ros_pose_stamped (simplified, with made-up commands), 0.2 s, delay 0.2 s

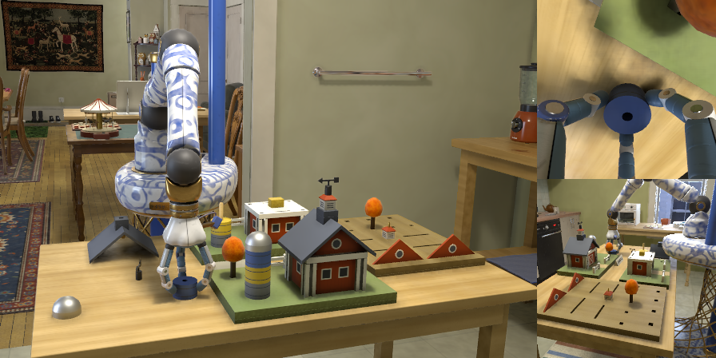R 555 159 7, 0 0 -100, 94 33 0, 48, tips 0 -31 147, 28 16 147, -28 16 147. Base. Camera 1735 367 488, -98 -3 -21, -4 100 2
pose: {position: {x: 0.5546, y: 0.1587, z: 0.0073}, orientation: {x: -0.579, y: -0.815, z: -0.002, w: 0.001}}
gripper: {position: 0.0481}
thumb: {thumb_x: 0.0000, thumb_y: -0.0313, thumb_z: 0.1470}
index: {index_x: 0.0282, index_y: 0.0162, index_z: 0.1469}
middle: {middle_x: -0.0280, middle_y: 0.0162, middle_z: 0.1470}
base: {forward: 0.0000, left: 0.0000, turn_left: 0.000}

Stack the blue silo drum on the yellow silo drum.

pose: {position: {x: 0.5546, y: 0.1588, z: 0.0072}, orientation: {x: -0.579, y: -0.815, z: -0.002, w: 0.001}}
gripper: {position: 0.0285}
thumb: {thumb_x: 0.0000, thumb_y: 0.0038, thumb_z: 0.1278}
index: {index_x: -0.0131, index_y: -0.0077, index_z: 0.1180}
middle: {middle_x: 0.0138, middle_y: -0.0079, middle_z: 0.1173}
base: {forward: 0.0001, left: -0.0001, turn_left: 0.000}
